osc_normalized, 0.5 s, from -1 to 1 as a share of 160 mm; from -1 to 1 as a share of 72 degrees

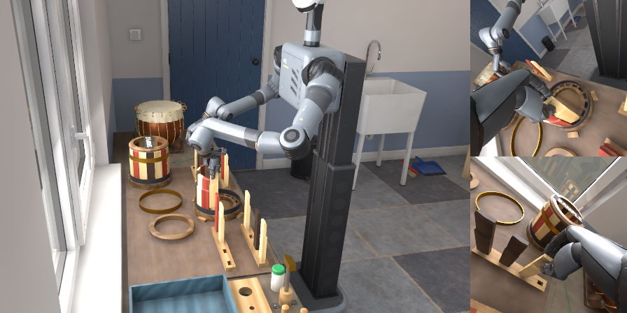R 461 -331 182, -1 0 -100, 100 -2 -1, 15, tips 17 31 124, 25 63 124, 6 61 125, -13 40 67. L 458 77 216, -2 -1 -100, 48 88 -2, 5, tips 17 -35 123, 24 -57 125, 6 -56 124, -13 -42 57. Base. Camera 794 1618 980, -24 -89 -40, -97 25 3

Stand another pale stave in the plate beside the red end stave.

[0.000, 0.000, 0.000, 0.000, 0.000, 0.000, 1.00, 0.005, 0.057, -0.011, -0.003, -0.029, 0.001, 0.000, -0.038, -0.007, 0.000, 0.000, -0.008, 0.014, 0.020, -0.044, 0.000, 0.000, 0.000, 1.00, 0.000, 0.000, 0.000, 0.000, 0.000, 0.000, 0.000, 0.000, 0.000, 0.000, 0.000, 0.000, 0.000, 0.000, 0.000]
